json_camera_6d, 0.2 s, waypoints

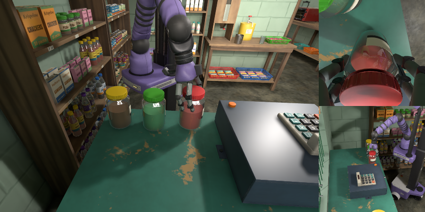R 118 -16 614, 24 87 43, 47 -49 73, 72, tips 19 -45 146, 18 43 146, -18 44 146, -18 -46 146. Camera 453, 1 -83 -56
{"arm": {"position": [0.118, -0.016, 0.614], "rotation": [-0.848, -0.033, 0.528, 0.474, -0.493, 0.730], "gripper": 0.072, "thumb": [0.019, -0.045, 0.146], "index": [0.018, 0.043, 0.146], "middle": [-0.018, 0.044, 0.146], "ring": [-0.018, -0.046, 0.146]}}

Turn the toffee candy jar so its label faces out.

{"arm": {"position": [0.117, -0.015, 0.615], "rotation": [-0.933, 0.089, 0.348, 0.246, -0.546, 0.801], "gripper": 0.057, "thumb": [0.019, -0.009, 0.137], "index": [0.018, -0.011, 0.125], "middle": [-0.018, -0.011, 0.125], "ring": [-0.018, 0.010, 0.126]}}
